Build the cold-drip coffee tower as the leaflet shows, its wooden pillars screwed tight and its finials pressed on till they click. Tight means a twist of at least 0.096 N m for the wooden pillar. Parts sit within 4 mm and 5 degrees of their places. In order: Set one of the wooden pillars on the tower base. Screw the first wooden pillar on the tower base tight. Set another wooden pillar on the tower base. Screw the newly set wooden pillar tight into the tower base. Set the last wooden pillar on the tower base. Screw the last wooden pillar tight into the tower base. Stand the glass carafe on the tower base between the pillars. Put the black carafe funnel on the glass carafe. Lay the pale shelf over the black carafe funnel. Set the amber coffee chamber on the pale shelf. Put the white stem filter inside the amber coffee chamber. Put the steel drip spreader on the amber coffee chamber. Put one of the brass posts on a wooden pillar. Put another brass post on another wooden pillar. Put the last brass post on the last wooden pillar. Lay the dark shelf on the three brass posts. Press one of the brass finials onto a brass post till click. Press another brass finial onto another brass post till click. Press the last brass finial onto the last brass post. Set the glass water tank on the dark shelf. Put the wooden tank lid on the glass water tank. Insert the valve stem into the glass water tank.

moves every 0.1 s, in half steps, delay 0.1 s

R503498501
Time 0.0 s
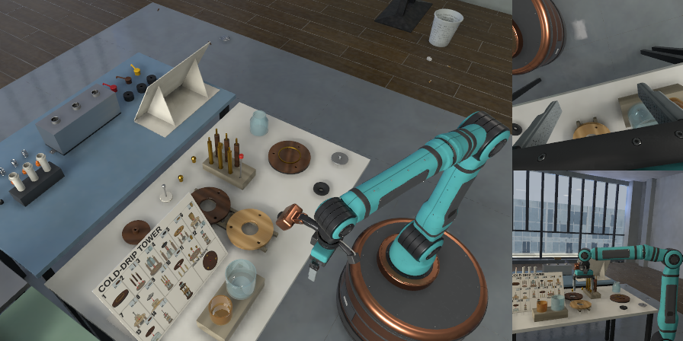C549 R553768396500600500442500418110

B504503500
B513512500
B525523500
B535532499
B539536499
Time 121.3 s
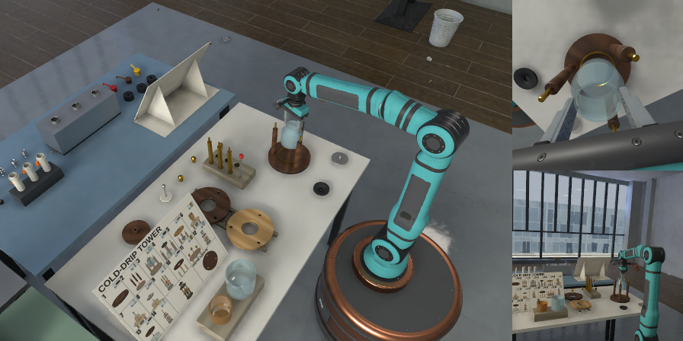C549 R543791563500600500436500577061

R502550499
R502524496
hold
hold
R502496499
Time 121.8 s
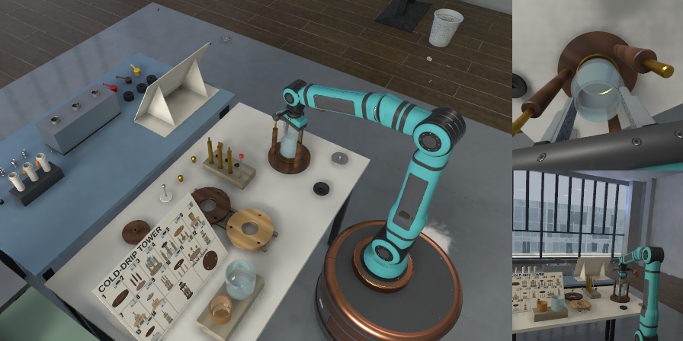C549 R543801562500600500436500577061

hold
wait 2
R502512499
R502526499
R502530499
R500522500
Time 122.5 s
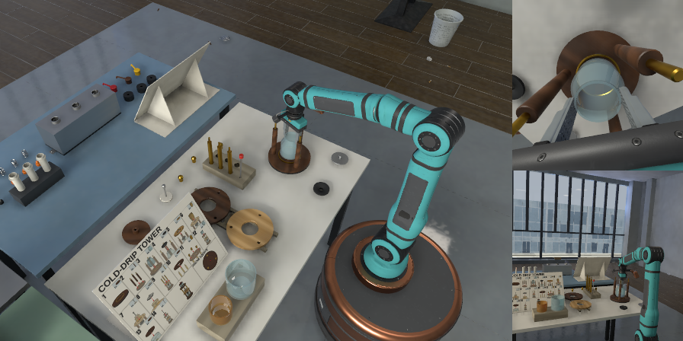C549 R543804563500600500436500577061

R502512499
R502510499
hold
hold
hold
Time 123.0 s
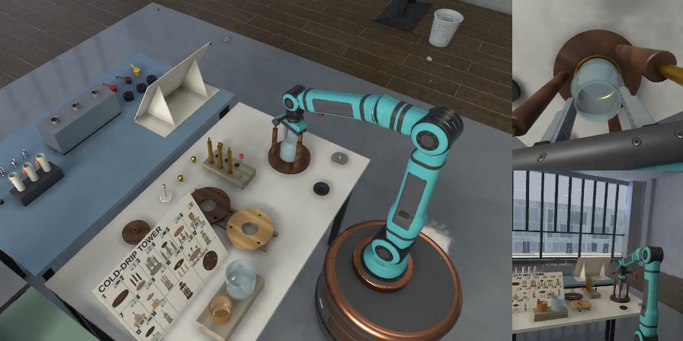C549 R543807563500600500436500577061

hold
R501498497500500500515
hold
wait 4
R503474501
R509454499
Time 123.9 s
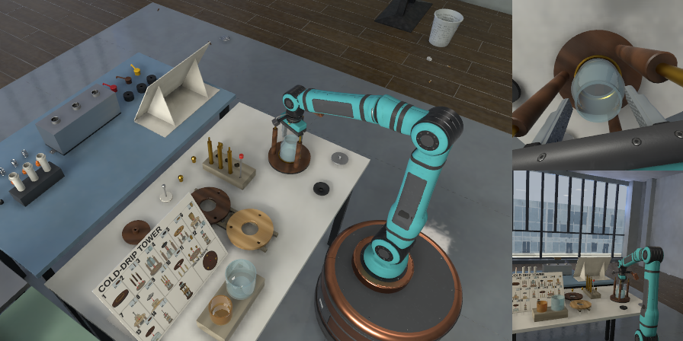C549 R543807562500600500436500577076

R539444487500496500500
R574452466500492500508
R600470449500488500500
R607486437500486500500
R599498426500486500500
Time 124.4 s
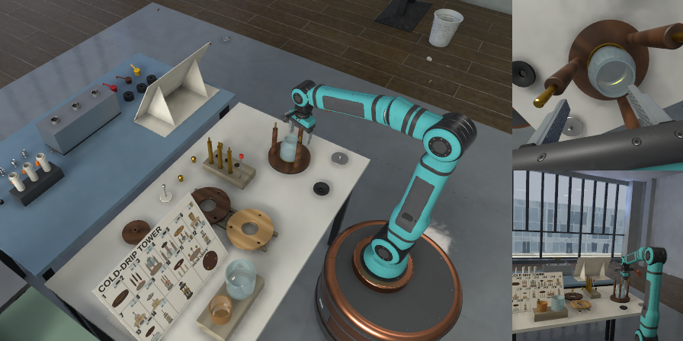C549 R556798557500600500433500574084

R586500413500486500500
R568500396500486500500
R550502386502484499500
R535514382499486498500
R523530385499486498500
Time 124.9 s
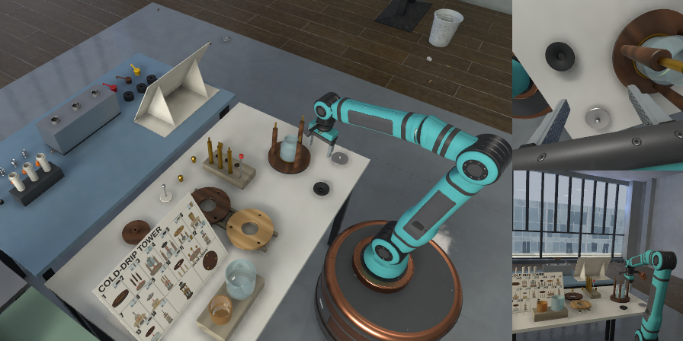C549 R572798536500600501425499566084

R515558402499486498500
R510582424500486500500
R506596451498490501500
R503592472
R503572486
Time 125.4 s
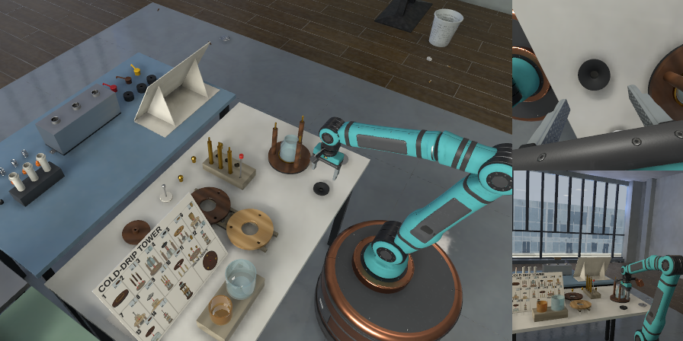C549 R575814518500600500419500559084

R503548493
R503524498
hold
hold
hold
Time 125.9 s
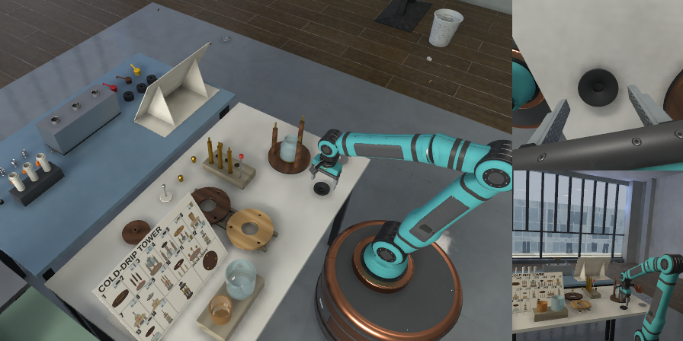C549 R575822517500600500419500558084

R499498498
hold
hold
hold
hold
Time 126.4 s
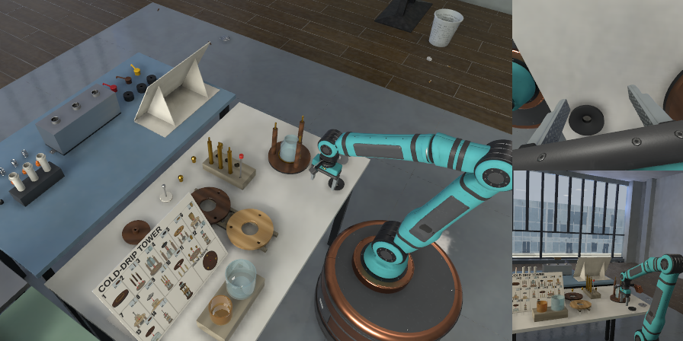C549 R575823517500600500419500558084

R523498509
R543498518
R552498521
R544498519
R527498511
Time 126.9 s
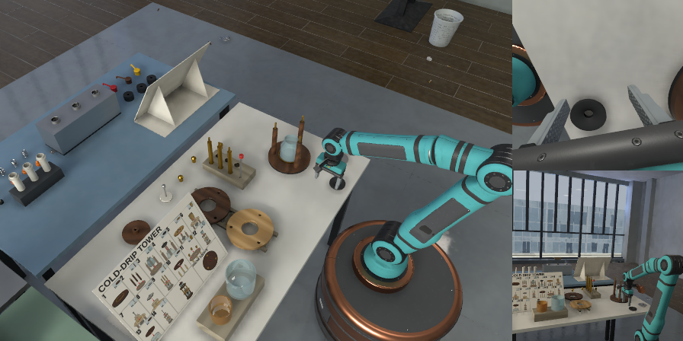C549 R581822520500600499419500558084

hold
hold
hold
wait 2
R503500501
hold
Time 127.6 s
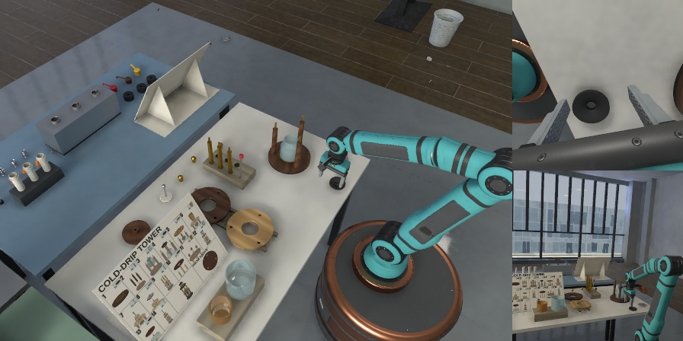C549 R583822521500600500419500558084

hold
hold
R523498509
R544498517
R554498520
R544498517
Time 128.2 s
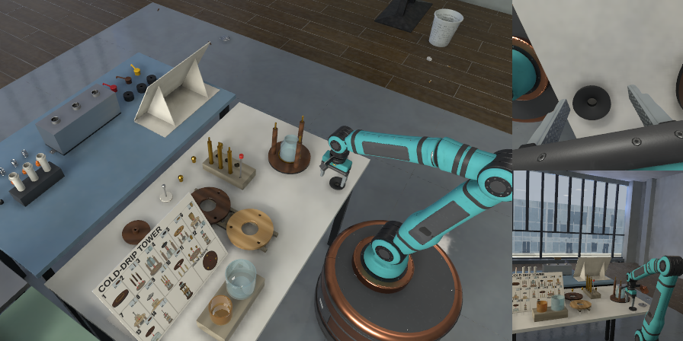C549 R588823523500600499419500558084

R527498511502500499500
R513498506
hold
hold
hold
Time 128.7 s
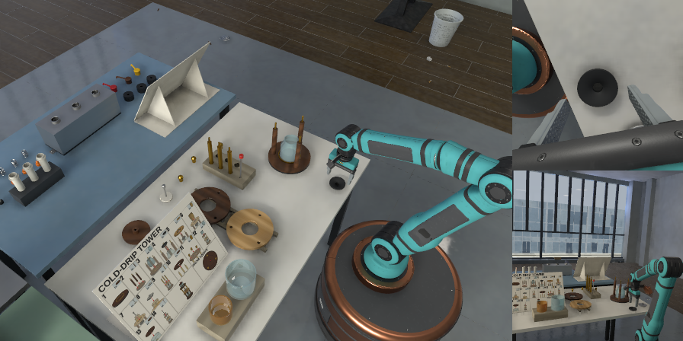C549 R592823525500600500419500558084

R502518499
R502536499
R502546499
R502540499
R502530499
R502522499
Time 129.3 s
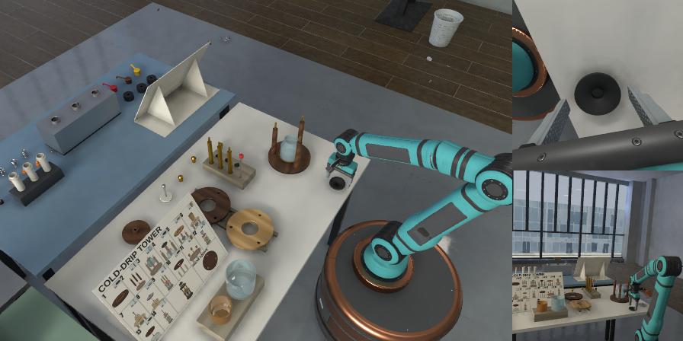C549 R592830525500600500419500558084

R502514499
hold
hold
R500498500500500500471
hold
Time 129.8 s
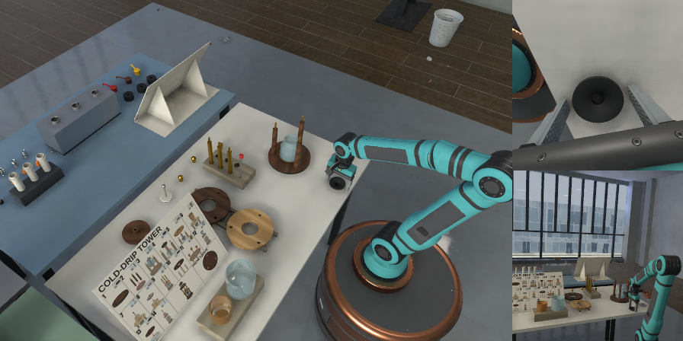C549 R592833525500600500419500558084

hold
hold
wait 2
R499472506
R494446516
R481420541
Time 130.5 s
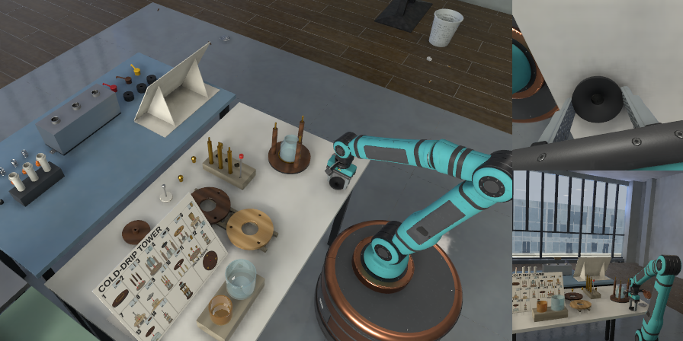C549 R592831526500600500419500558065

R468412564
R456412586
R450416595
R444420597
R435420590
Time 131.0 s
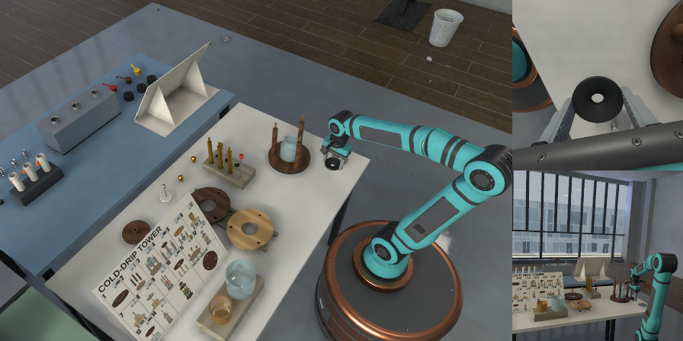C549 R584812541500600500419500558065

R423418579
R415418567
R404420553
R396422542
R387434531
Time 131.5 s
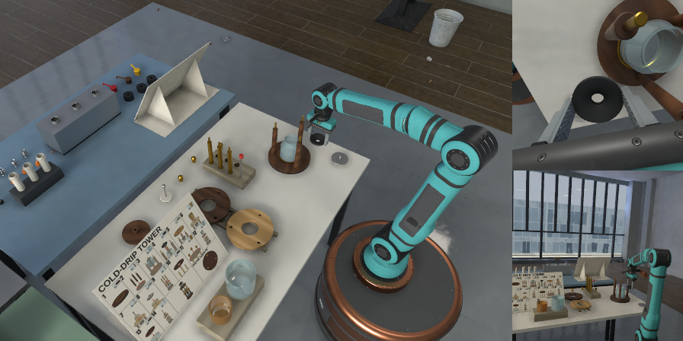C549 R566795557501600500419501558065

R385454525
R402502518
R429544513
R461562506
R484550501
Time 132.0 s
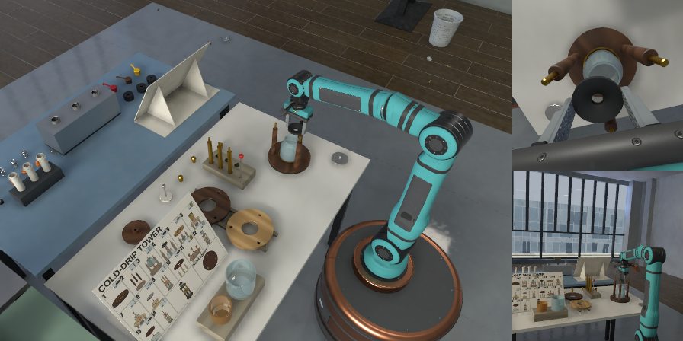C549 R544793563501600500419501558065

R497528499501500502500
hold
hold
hold
R501514497
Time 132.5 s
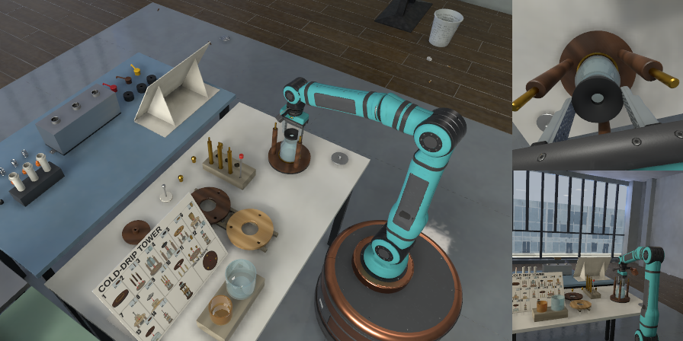C549 R543798563500600500419500558065

R501528497
R501532497
R502524499
R502516499
R502510499
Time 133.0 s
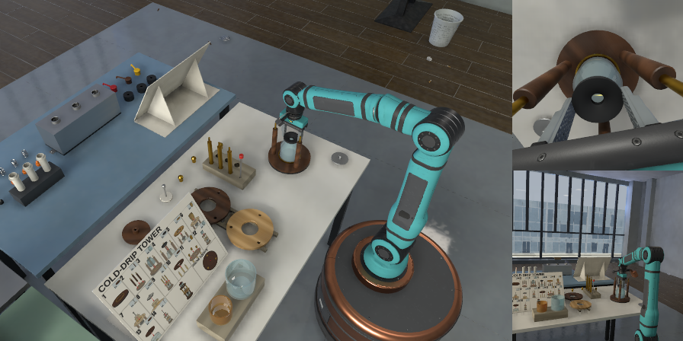C549 R543804563500600500419500558065

hold
hold
hold
R502498499500500500517
hold
hold
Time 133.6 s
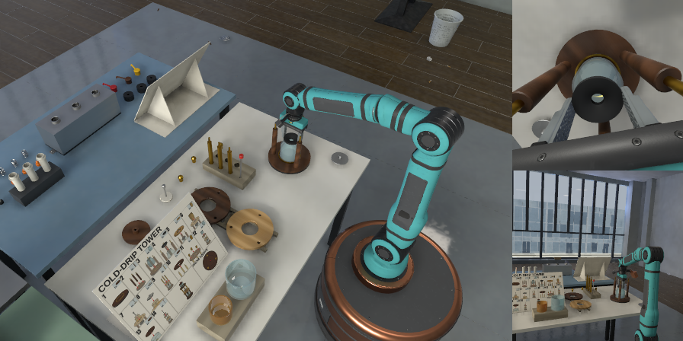C549 R543805563500600500419500558078

hold
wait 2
R499472498
R501442497
R499402496
R499380491500500500491
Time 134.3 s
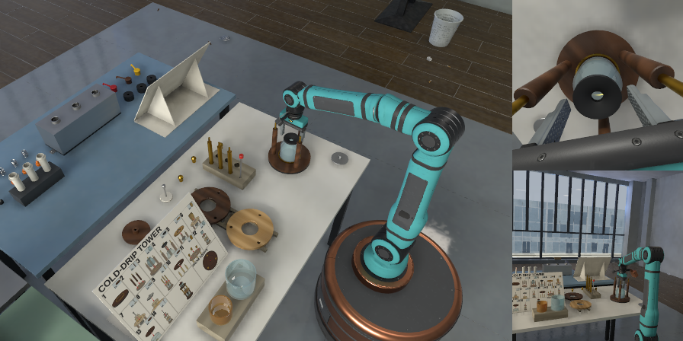C549 R543799563500600500419500558082

R493374471
R487386447
R476422413
R468460389
R463502374
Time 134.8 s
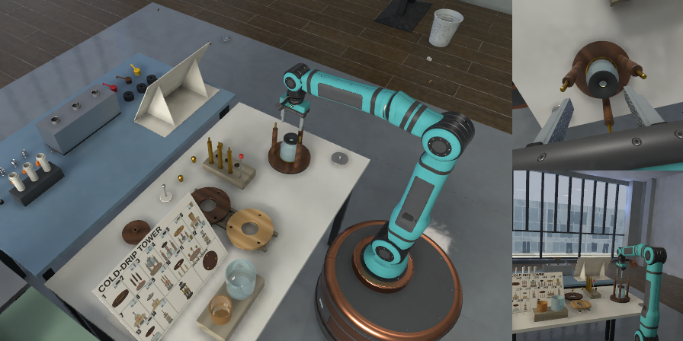C549 R540776552500600500419500558073

R464524371
R465536370
R465540370
R465540370
R464542371
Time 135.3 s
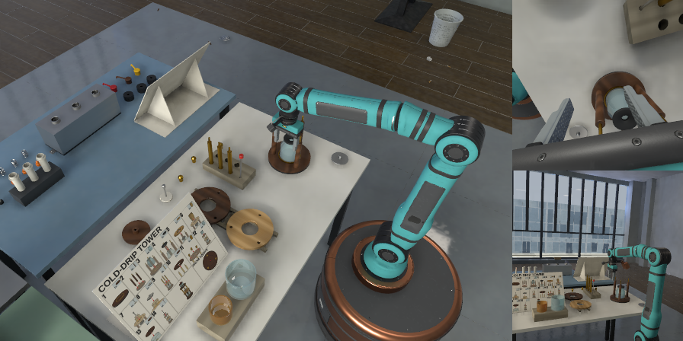C549 R532782524501600501419500558073

R465542373
R466542372
R465540370
R465540370
R464540371
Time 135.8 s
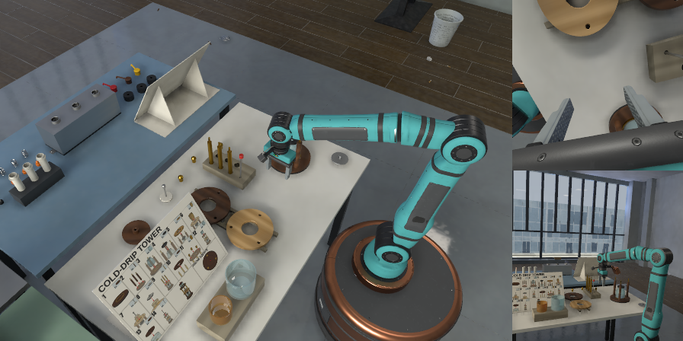C549 R524791496501600501419500558073

R465542373
R465542373
R466544374
R470548384
R473550400
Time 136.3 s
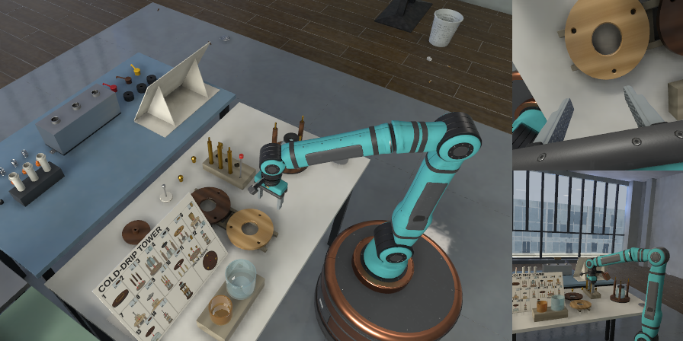C549 R516800469501600501419500558073

R480546429
R489538457
R497524481
hold
hold
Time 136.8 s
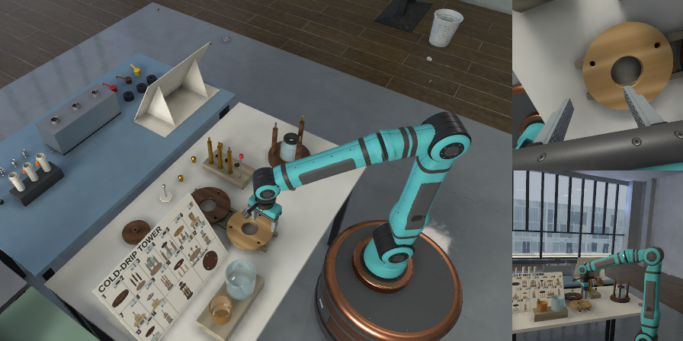C549 R512808456501600500419500558073

hold
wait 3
R504498502
hold
hold
hold
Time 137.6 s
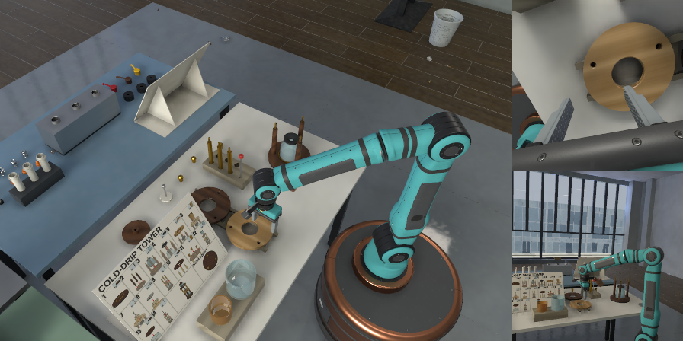C549 R513809456500600500419500558073

R501516502
R501538502
R501564502
R500576500
R501572502
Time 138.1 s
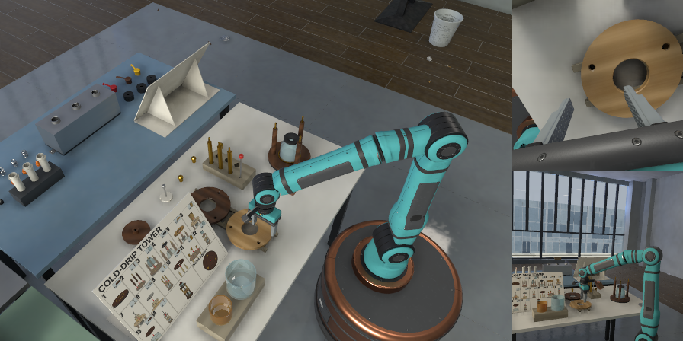C549 R512818457501600500419500558073

R501560502
R503542501
R503530501
R503520501
R501516502
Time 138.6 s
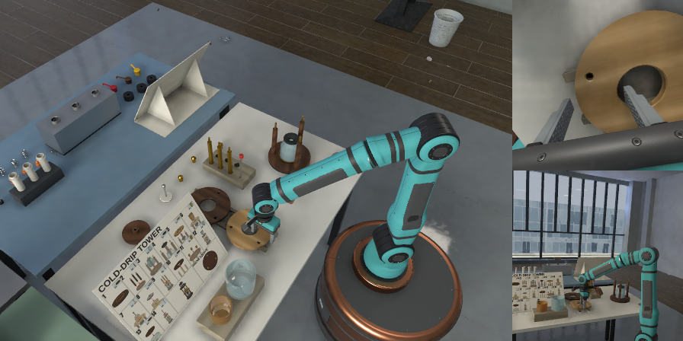C549 R512828457501600500419500558073

R503510501
hold
hold
R502498499501500502472
hold
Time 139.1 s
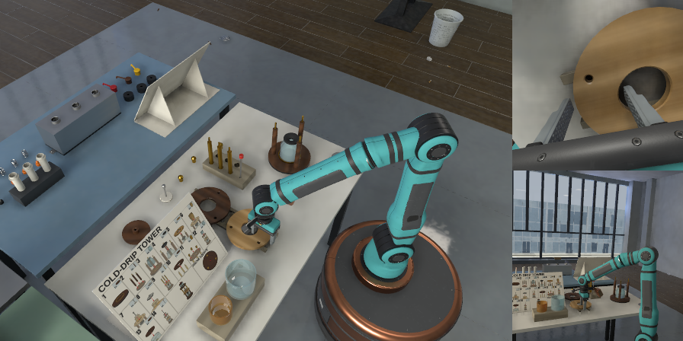C549 R512830457500600500419500558068

hold
hold
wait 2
R501472502
R502442503
R505404508
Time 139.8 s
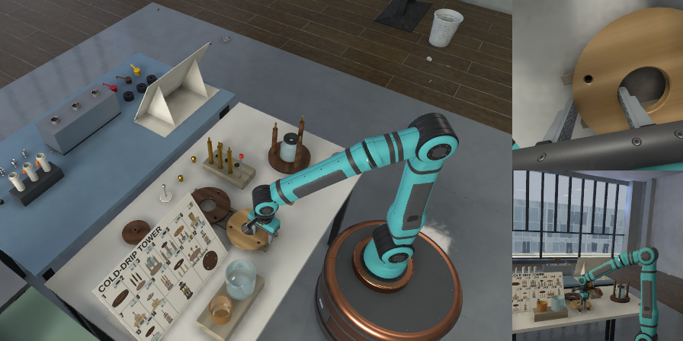C549 R512827457500600500419500558058

R509382518
R515374531500502500500
R521376543
R529386560500504500500
R534394574
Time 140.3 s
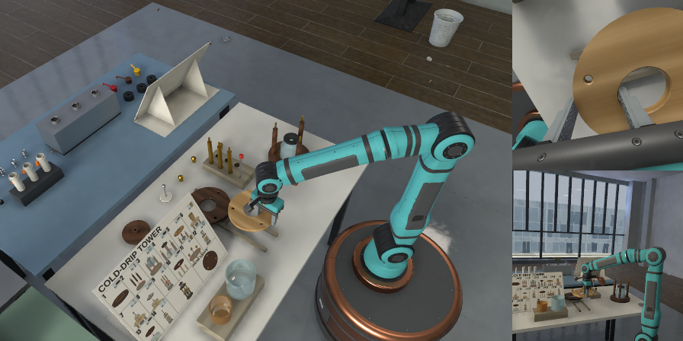C549 R516801464500600500420500559058

R539406589501504502500
R545420598501504502500
R548434607
R552446612502504499500
R553456618502504499500
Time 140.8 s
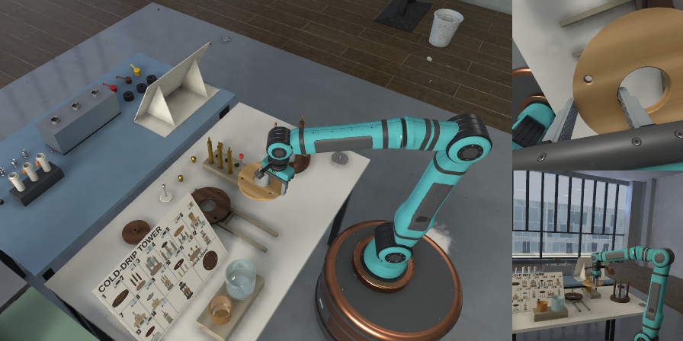C549 R525784485500600499421500561058

R554464620
R554472620503504501500
R555476621503504501500
R555480621503504501500
R555480624503504501500
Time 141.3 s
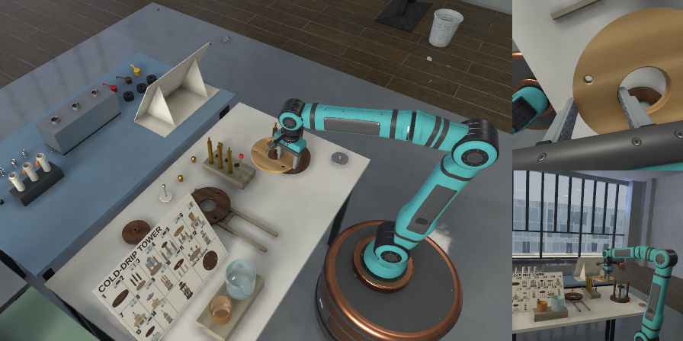C549 R536778511500600499423500564058

R555482624
R555484624502504499500
R555486621502504499500
R554490620
R552496612
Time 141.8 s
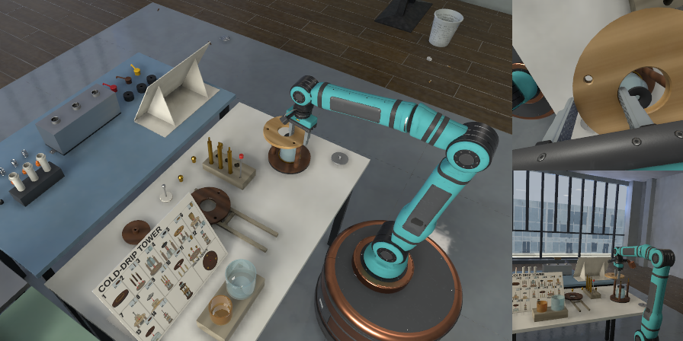C549 R548775538500600499425500566058

R546502599503502501500
R533512572
R520518542
R509516518
hold
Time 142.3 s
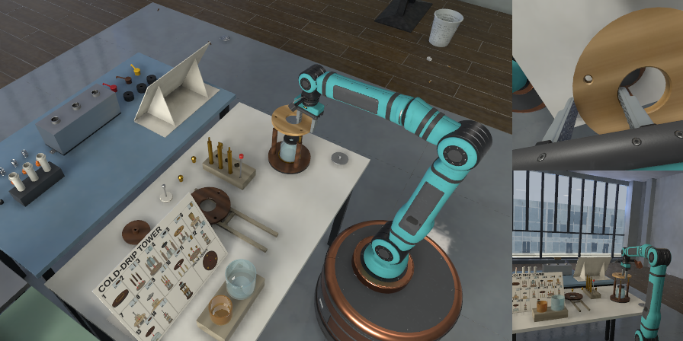C549 R555777553500600499425500566058

hold
hold
hold
hold
R499498498
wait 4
R501500497
R501506497502502499500
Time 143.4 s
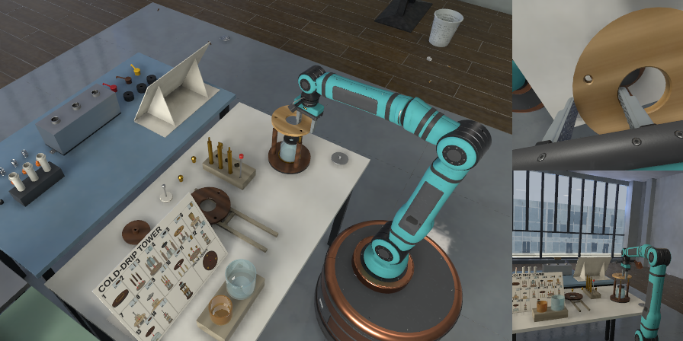C549 R555778553500600500425500566058

R501510497
R502510496
R502510496
R502510496
R502510499
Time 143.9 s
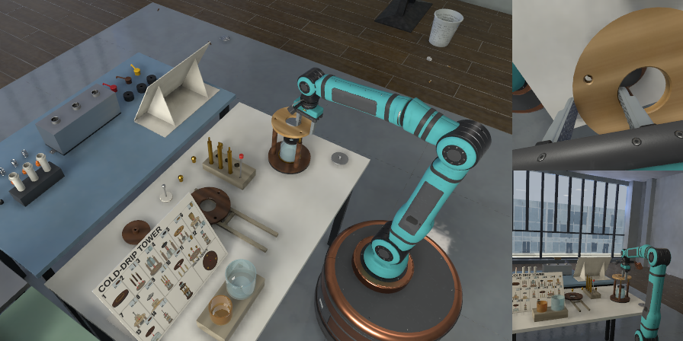C549 R555781553500600500426500567058

R502510499
R502508499
R501508497
R502510499
R502510499
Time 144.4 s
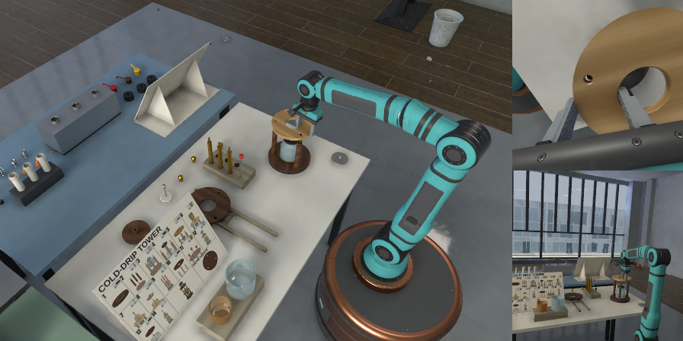C549 R554783553500600500426500567058

R502512499
R501510497
R501510497
R502510499
R502510499
